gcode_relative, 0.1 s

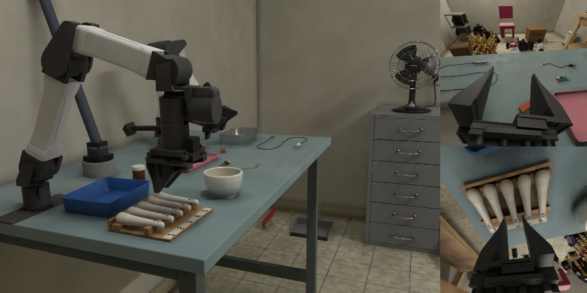R 392 -264 880, -2 5 -100, 4 100 5, 32. L 252 437 931, 97 -14 -19, -17 -97 -19, 75. Camera 884 -1023 1150, -41 89 -21, 91 41 -3

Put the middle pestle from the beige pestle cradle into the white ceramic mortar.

T1 G91 G1 X-0.1 Y-0.6 Z-1.8 A-0.4 B0.1 C0.1 S32.0
